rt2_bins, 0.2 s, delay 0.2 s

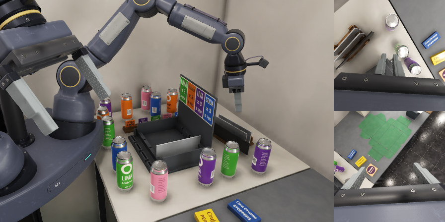R 409 -236 1293, 61 -2 -79, -3 -100 0, 110. L 594 354 1070, 22 2 -98, 11 -99 1, 14. Base. Camera 647 -525 1467, -30 84 -45, 94 35 4

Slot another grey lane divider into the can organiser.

0 128 128 128 128 128 128 0 117 162 117 128 137 98 222 128 128 128
